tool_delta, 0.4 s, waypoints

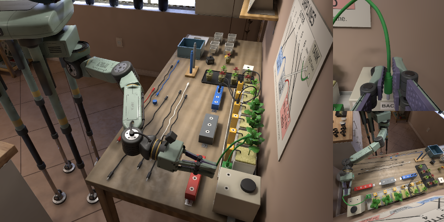R 118 546 414, 94 9 -34, -34 -2 -94, 10. Base. Camera 724, -1 63 78, 100 1 0

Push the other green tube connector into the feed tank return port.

R499504546499515500490 B500500500
